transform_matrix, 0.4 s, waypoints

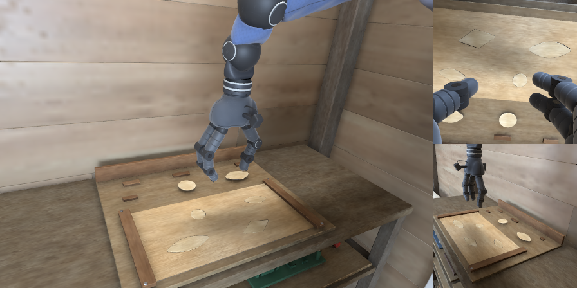R 603 46 177, 1 0 -100, 4 100 0, 69, tips 0 -47 177, 15 45 178, -15 45 178. Camera 125 403 499, 76 -51 -41, -52 -85 9
matrix: -0.999 0.039 0.008 0.603 0.039 0.999 -0.005 0.046 -0.008 -0.004 -1.000 0.177; gripper: 0.069; thumb: 0.000 -0.047 0.177; index: 0.015 0.045 0.178; middle: -0.015 0.045 0.178

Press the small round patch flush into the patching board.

done
